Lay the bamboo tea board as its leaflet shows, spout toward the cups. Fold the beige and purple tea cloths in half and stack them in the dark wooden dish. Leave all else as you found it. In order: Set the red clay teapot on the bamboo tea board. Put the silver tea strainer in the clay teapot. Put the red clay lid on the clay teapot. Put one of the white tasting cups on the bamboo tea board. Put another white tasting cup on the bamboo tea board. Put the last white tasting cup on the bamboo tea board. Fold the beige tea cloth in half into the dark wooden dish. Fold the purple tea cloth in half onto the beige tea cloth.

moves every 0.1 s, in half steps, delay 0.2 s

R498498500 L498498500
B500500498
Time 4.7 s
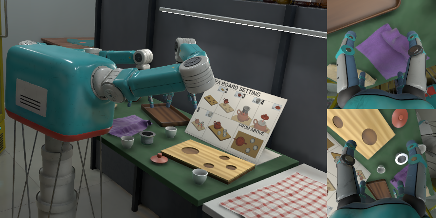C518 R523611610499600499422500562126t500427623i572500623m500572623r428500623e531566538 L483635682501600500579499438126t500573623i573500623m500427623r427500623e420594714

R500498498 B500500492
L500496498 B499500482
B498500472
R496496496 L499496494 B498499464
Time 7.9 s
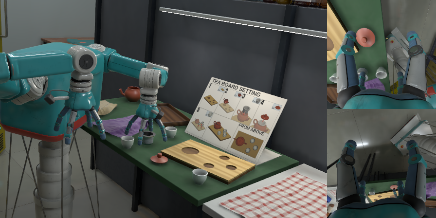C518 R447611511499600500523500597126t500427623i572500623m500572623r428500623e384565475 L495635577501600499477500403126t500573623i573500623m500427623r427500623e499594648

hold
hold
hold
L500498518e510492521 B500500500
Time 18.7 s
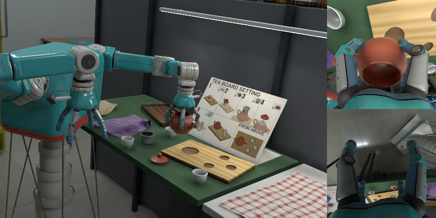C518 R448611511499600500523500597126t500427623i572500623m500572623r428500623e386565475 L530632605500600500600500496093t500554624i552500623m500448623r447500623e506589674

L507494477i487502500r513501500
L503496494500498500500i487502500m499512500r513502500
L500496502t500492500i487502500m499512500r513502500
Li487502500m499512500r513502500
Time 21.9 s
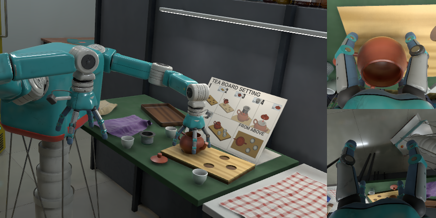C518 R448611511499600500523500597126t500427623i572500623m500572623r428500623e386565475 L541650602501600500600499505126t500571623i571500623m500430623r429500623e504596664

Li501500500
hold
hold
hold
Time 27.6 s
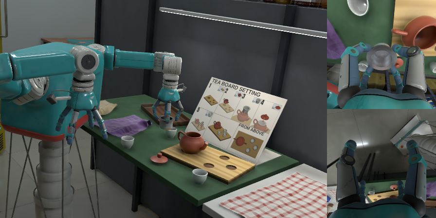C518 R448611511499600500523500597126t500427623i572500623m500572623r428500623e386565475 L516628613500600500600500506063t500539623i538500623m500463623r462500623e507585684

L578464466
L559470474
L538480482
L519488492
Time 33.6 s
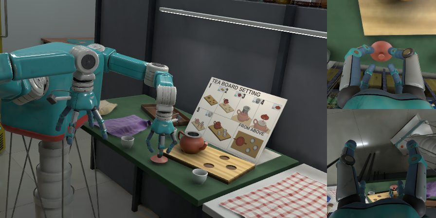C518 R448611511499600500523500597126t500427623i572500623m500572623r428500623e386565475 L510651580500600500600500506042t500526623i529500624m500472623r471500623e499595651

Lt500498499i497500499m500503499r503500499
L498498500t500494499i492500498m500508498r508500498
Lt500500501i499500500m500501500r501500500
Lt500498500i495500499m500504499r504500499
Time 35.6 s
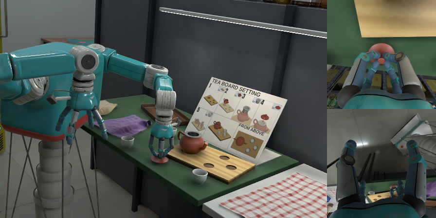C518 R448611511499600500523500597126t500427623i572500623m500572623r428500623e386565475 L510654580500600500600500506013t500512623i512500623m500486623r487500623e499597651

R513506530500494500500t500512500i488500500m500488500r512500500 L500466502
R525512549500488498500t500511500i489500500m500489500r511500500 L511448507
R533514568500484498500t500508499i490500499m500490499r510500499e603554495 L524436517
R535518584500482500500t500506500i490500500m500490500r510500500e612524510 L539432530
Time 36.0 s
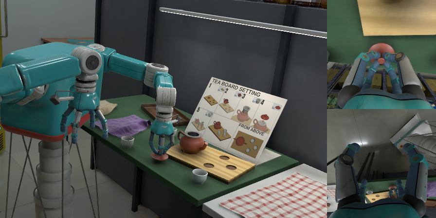C518 R450612515499600500520500598112t500437624i563500624m500563624r437500624e392573472 L510650580500600500600500506013t500512623i512500623m500486623r487500623e499595651

R534520592500482500500t500505500i491500500m500491500r509500500e612504522 L556436540
R530520596500482498500t500506500i495500500m500495500r505500500e609496532 L564438545500500502500e511474529
R526518597500482498500t500507500i496500500m500496500r504500500e604490539 L563438547
R524520599500482500500t500503500i489500499m500489499r511500499e607498550 L561438547
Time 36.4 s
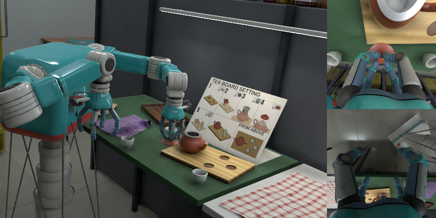C518 R458616533500600500506500600093t500445623i552500623m500552623r448500623e416580473 L520636587500600500600500506013t500512623i512500623m500486623r487500623e501588656

R522520599500482500500t500499500i499500500m500499500r501500500e601492557 L562438545
R520522599502482500500t500501500i496500500m500496500r504500500e596502564 L556444542
R520520597502480498500i504500500m500504500r496500500e591514574 L549450535
R518522598500478500500e588518582 L537462528
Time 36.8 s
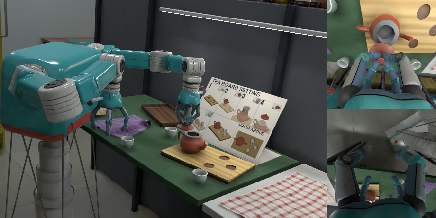C518 R463621554500600499493501600084t500448623i546500623m500546623r454500623e439579484 L534623597499600500600501506013t500512623i512500623m500486623r487500623e503581661

R518520598500478500500 L526472519
R516520598502480500500 L511486509
R518520596502480498500
R518522596500480498500
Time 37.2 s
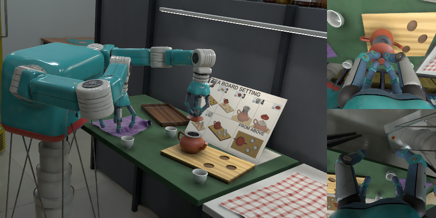C518 R468627575499600499477500597085t500450623i549500623m500549623r451500623e459581501 L542617602499600500600501506013t500512623i512500623m500486623r487500623e503577661

R516522598500480500500
R514520592500482500500
R514516580500484498500
R510510559502488498500
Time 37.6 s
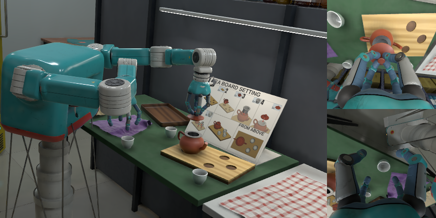C518 R472632596499600499463500593085t500450623i549500623m500549623r451500623e470584522 L542617602499600500600501506013t500512623i512500623m500486623r487500623e503576661

R506508541502492500500
R502502520
R499498506500498500500
L498496502
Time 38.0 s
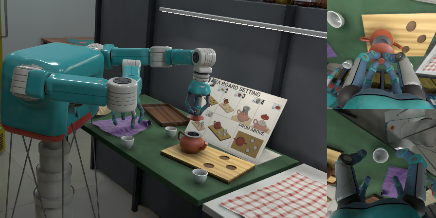C518 R474635607500600500455500589085t500450623i549500623m500549623r451500623e474586535 L542617602499600500600501506013t500512623i512500623m500486623r487500623e503576661

hold
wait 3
R496496502
hold
R498496500
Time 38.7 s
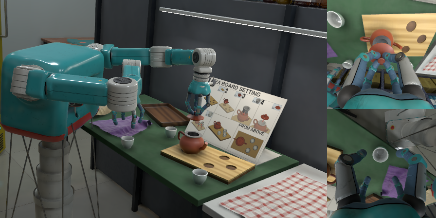C518 R475635607500600500455500589085t500450623i549500623m500549623r451500623e474586536 L542617602499600500600501506013t500512623i512500623m500486623r487500623e503576661

hold
hold
L498512500
L498528500
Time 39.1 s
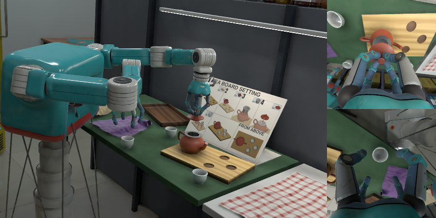C518 R474634607500600500455500589085t500450623i549500623m500549623r451500623e474586536 L542617602499600500600501506013t500512623i512500623m500486623r487500623e503576661

L498546500
L500554498
L500550498
L498538500
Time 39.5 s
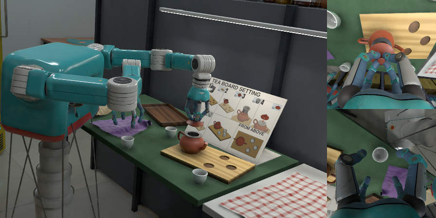C518 R474634607500600500455500589085t500450623i549500623m500549623r451500623e474586536 L542624602499600500600501506013t500512623i512500623m500486623r487500623e503580662

L498528502
L498520502
L498510500
hold
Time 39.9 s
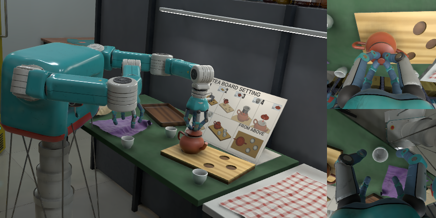C518 R474634607500600500455500589085t500450623i549500623m500549623r451500623e474586535 L542633602499600500600501506013t500512623i512500623m500486623r487500623e504585663

hold
R500510500t500505500i496500500m500496500r504500500 Lt500495497i490500494m499510495r510500494
R500524500i495500500m500495500r505500500 Lt500498499i497500498m500503498r504500498
R502540498t500505500i495500500m500495500r505500500 L500496500t500501500i501500500m500499500r499500500
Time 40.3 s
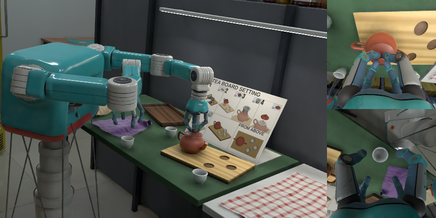C518 R474635607500600500455500589085t500451623i549500623m500549623r451500623e474586535 L542634602499600500600501506013t500512623i512500623m500486623r487500623e504586663

R502552496500500498500t500505500i495500500m500495500r505500500 L498492500t500502500i502500500m500498500r498500500
R502556496t500505500i495500500m500495500r505500500 L498482500t500503500i503500500m500497500r497500500
R500550498t500505500i495500500m500495500r505500500 L498470502t500504500i504500500m500496500r496500500
R500538500t500505500i495500500m500495500r505500500 L498458502t500509500i509500500m500492500r491500500
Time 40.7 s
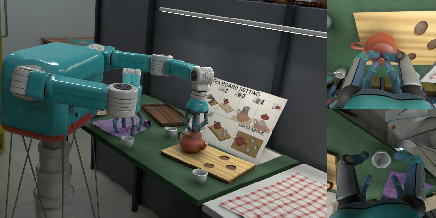C518 R475645607500600500455500589072t500458623i543500623m500543623r457500623e474591535 L542633602499600500600501505017t500514623i515500623m500484623r485500623e504585662

R498530502t500505500i495500500m500495500r505500500 L498450500
R498514502t500505500i495500500m500495500r505500500 L498454500i506500500
Rt500506500i495500500m500495500r505500500 L498464500t500502500
R500498500t500506500i495500500m500495500r505500500 L498480502r499500500
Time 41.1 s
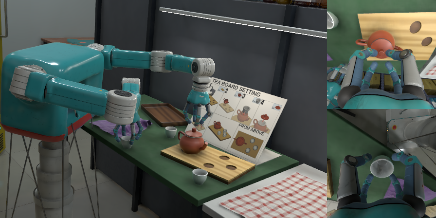C518 R475653607500600500455500589060t500464623i537500623m500537623r463500623e473596535 L542625602499600500600501506032t500522623i522500623m500477623r477500623e503581662

Rt500506500i495500500m500495500r505500500 L498492500
Rt500506500i495500500m500495500r505500500
Rt500506500i495500500m500495500r505500500
Rt500500499i500500499m500500499r505500500
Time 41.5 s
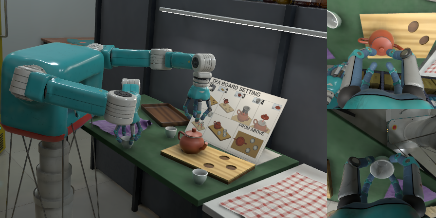C518 R475653607500600500455500589048t500471624i532500623m500532623r468500623e473597535 L542621602499600500600501506034t500524623i524500623m500476623r476500623e503579661

Rt500504498i495500498m500494498r505500498
Rt500508497i489500497m500489497r509500497
Rt500511496i485500495m500485495r513500495
Ri486500496
hold
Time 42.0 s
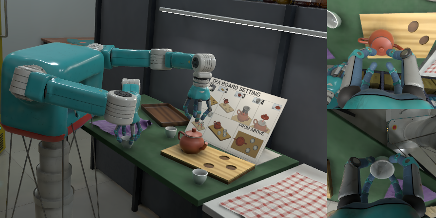C518 R476653607500600500455500589046t500472623i531500623m500532623r470500623e473597535 L542621602499600500600501506035t500524623i524500623m500476623r476500623e503579661

hold
R498482500 L490496515
R498464496 L480494532
R508454479 L470492555
R521452456 L460490570
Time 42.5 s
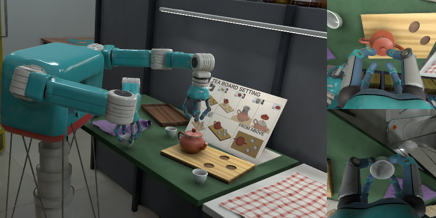C518 R476651606500600500455500589045t500473623i530500623m500531623r471500623e473596535 L541621604499600500600501506035t500524623i524500623m500476623r476500623e504579663

R531466431 L453490583
R539482414 L450488589500500500500
R542488406 L448488593e491486608
R542488406500502500500 L446490593e483478607
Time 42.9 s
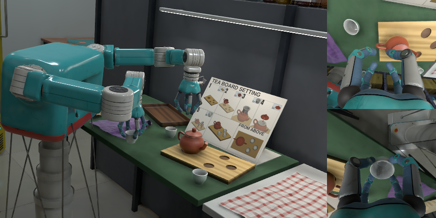C518 R481643595500600500455500589045t500473623i530500623m500531623r471500623e471591526 L532620620500600500600500506035t500524623i524500623m500476623r476500623e506580682

R542488406 L446490593e475488602
R542488406 L446488593
R542490406 L448490593500500500500
R542490408 L448490589
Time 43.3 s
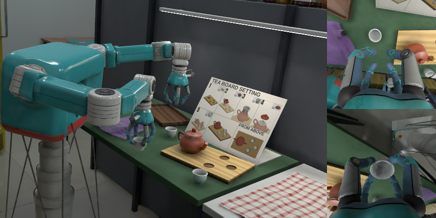C518 R490641575500600501456500590045t500473623i530500623m500531623r471500623e464589509 L521618640500600500600500506035t500524623i524500623m500476623r476500623e503577706

R542488406 L451490585
R542488406498502500500 L458490578
R542488406 L468492559
R544488408 L478494540
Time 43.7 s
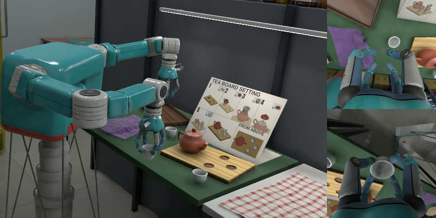C518 R499640554500600501456499590045t500473623i530500623m500531623r471500623e456587498 L511617659501600500600499506035t500524623i524500623m500476623r476500623e494575726

R542490408 L488494519
R542490406 L495496506
R542488406500502500500
R542488408
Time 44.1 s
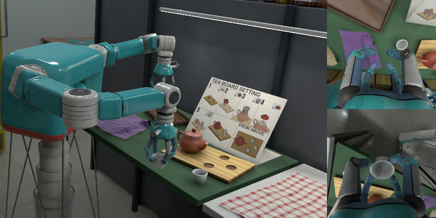C518 R509638534500600500457500590045t500473623i530500623m500531623r471500623e451586492 L507616666501600500600499506035t500524623i524500623m500476623r476500623e487574735

R542488408
R540488408
R537490413
R534490425
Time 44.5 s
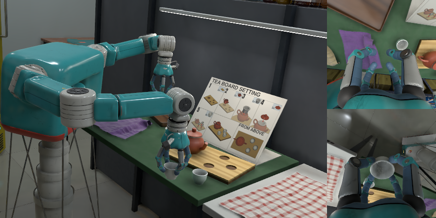C518 R518636514500600501457499590045t500473623i530500623m500531623r471500623e449585491 L507616666500600500600500506035t500524623i524500623m500476623r476500623e487574735

R526492442i487501496m501485496r512501496
R516494460
R508496481
hold
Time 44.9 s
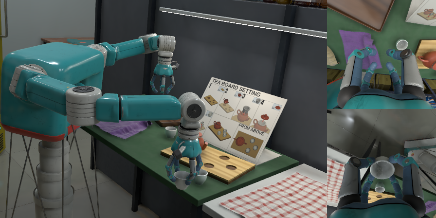C518 R525635499500600501457499590045t500473623i530500623m500531623r471500623e452584494 L507616666500600500600500506035t500524623i524500623m500476623r476500623e487574734

hold
R498496502500502500500t500509497i487501496m501485495r513501496
R498496500i487501496m501485495r513501496
Ri487501496m501485495r512501496
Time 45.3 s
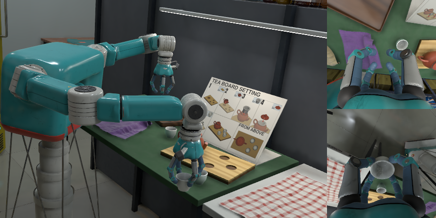C518 R526634497500600500457500590045t500473623i530500623m500531623r471500623e454584495 L507616666500600500600500506035t500524623i524500623m500476623r476500623e487574734

Ri487501496m501486496r512501496
Ri487501496m501486496r512501496 B500500506
Ri487501496m501485496r513501496 B499500518
Ri487501496m501485495r513501496 B498500532
R498494504i487501496m502485495r512501496 L496496504 B497501543
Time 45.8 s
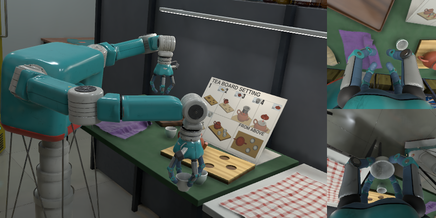C518 R526634497500600500458500591045t500473623i530500623m500531623r471500623e454584496 L507616666500600500600500506035t500524623i524500623m500476623r476500623e486574735

R500496504i487501496m502485495r512501496 B497503553
Ri487502496m502486496r513502496 L500498502 B497504562
Ri487502496m502486496r513502496 L500500502 B497506570
R500498502i487502496m502485496r512502496 B496508575
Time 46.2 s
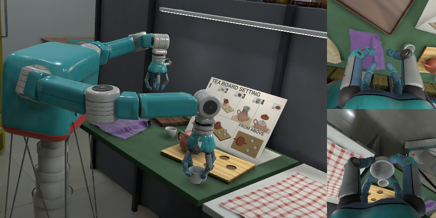C518 R538634512500600500447500585045t500473623i530500623m500531623r471500623e467584502 L499616678500600500598500518035t500524623i524500623m500476623r476500623e471574743

Ri486502496m502485495r512502496 B496511577
R502498500i486502496m502485495r512502496 B496513578
Ri486502496m502485495r512502496 L500498502 B496516576
Ri487502496m502486495r512502496 B496519571
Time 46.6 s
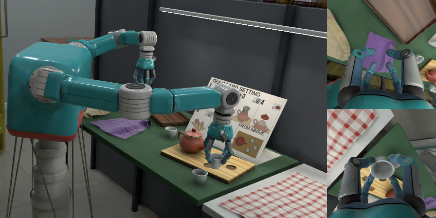C518 R556634541500600500431500572045t500473623i530500623m500531623r471500623e489584516 L483616695500600500593500538035t500524623i524500623m500476623r476500623e442574753

Ri486502496m502486495r512502496 B496521564
Ri486502496m502486496r512502496 B496524553
R498498498i486502496m502486496r512502496 B496527543
Ri486502496m502485496r512502496 B496529531
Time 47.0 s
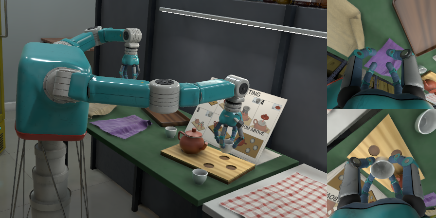C518 R569634575500600500417500556045t500473623i530500623m500531623r471500623e508584536 L465616709500600500582500557035t500524623i524500623m500476623r476500623e412574757

Ri486502496m502485495r512502496 B496530518
R498496496i486502496m502485495r512502496 L500496498
Ri486502496m502485495r512502496
Ri486502496m502485496r512502496
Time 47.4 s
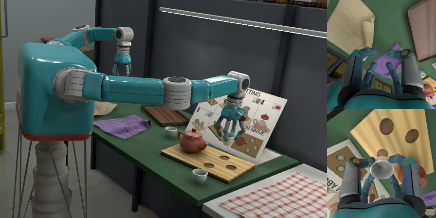C518 R573635591500600500412500547045t500473623i530500623m500531623r471500623e516584546 L456616715500600500576500564035t500524623i524500623m500476623r476500623e399574757

Ri486502496m502485496r512502496
Ri486502496m502485496r512502496
Ri486502495m502485495r512502496 L498498498
Ri486502495m502485495r512502496
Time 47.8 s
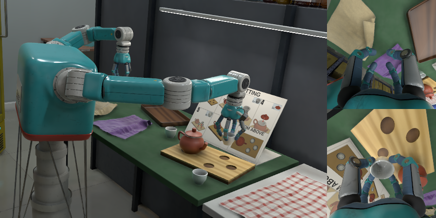C518 R573634591500600500412500547045t500473623i530500623m500531623r471500623e517584546 L456616715500600500576500565035t500524623i524500623m500476623r476500623e399574757

Ri486502495m502485495r512502496
Ri486502496m502485496r512502496
Ri486502496m502485496r512502496
R498500500i486502495m502485495r512502496 B500500500
R498512498i486502496m502485495r512502496
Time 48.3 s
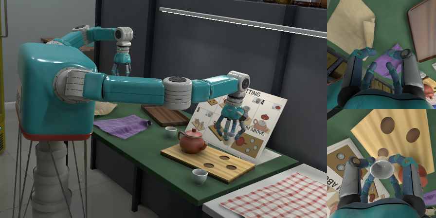C518 R573634591500600500412500547045t500473623i530500623m500531623r471500623e517584546 L456616715500600500576500565035t500524623i524500623m500476623r476500623e399574757

R500528496i486502496m502485495r512502496
R494540503i486502495m502485495r512502496 L492496501
R492546503i486502495m502485495r512502496
R496548498i486502495m502485495r512502496
